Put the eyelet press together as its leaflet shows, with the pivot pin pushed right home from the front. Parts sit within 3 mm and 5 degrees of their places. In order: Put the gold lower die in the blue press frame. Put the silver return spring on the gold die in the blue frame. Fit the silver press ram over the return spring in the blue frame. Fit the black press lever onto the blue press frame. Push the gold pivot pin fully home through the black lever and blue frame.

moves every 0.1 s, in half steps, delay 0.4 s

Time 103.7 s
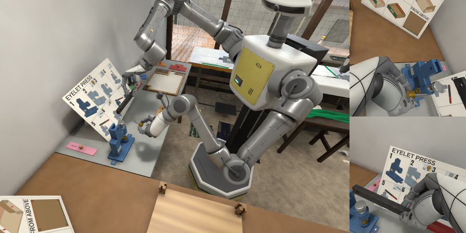C544 R452622409494594466402502521007t517540634i525563635m506562635r489546561e501535496 L469636371436554555526448581005t516465634i519436635m507451568r489454560e571649332

Rt492524490 L495498498t506473489i504527487
R503496503500500500500t492524490
Rt492524490 Lt505481494i503519493
Rt492524490 Lt505488497i502512496
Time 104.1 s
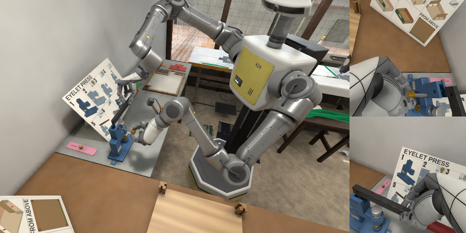C544 R450624399495594466402502520007t517540634i525563635m506562635r489547561e499538488 L463636363434554552520446581005t516465634i519435635m507451567r489453560e569646331

Rt492524490 Lt504488497
Rt492524490 Lt504487497
Rt492524490 Lt505487496
R501494504t492524490 L503498503t505487496
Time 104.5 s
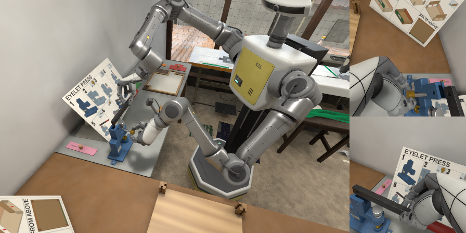C544 R450625399495594466402502520007t517540634i525563635m506562635r489547561e499538487 L463635363434554552520446582005t516465634i517435635m507451567r489453560e569646331

Rt492524490 Lt505487496
Rt492524490 Lt505487496
Rt492524490 Lt505487496
Rt492524490 Lt505487496
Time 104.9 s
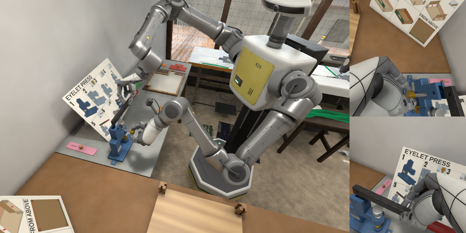C544 R450625399495594466402502520007t517540634i525563635m506562635r489547561e499538487 L463636363434554552520446582006t516465634i517435635m507451567r489453560e569646331

R503498501t492524490 Lt505487496
R502502499502502499500t492524490 L499498503500498500500t505488496
R499506498504502499500t492524490 L497498503t505488496
R499506496506502498500t492524490 L494498502500498500500t505487497
R501506497t492524490 L494496502t505487497
R502506499502500499500t492524490 L495496504500498500500t505487497
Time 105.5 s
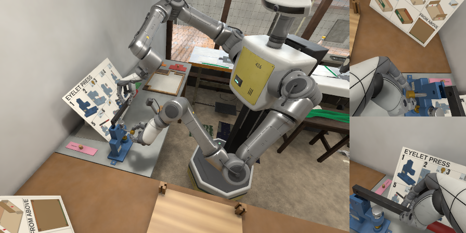C544 R450625400495594466402502520007t517540634i525563635m506562635r489547561e499538488 L463636363434554552520446582006t516465634i517435635m507451567r489453560e569646331

R503506501t492524490 L497496503499496503500t505487496
R504502501t492524490 L494496502t505487496
R508500499t492524490 L494498502500498500500t505487496
R510498498t492524490 L496498501500498500500t505488496
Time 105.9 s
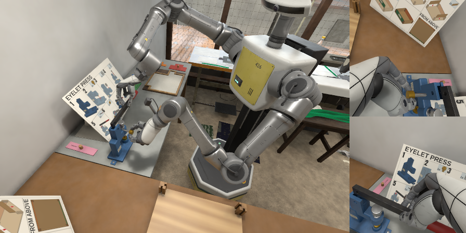C544 R449627399496595469402503521007t517540634i525563635m506562635r489547561e498540485 L461636363433554551519446582006t516465634i517435635m507451567r489453560e567646332

R506500500t492524490 L496498501501496502500t505488496
R503504501t492524490m500490495 L497498503t505488496
R499510503t492524490 L497498503t505487497
R501514502t492524490 Lt505487497
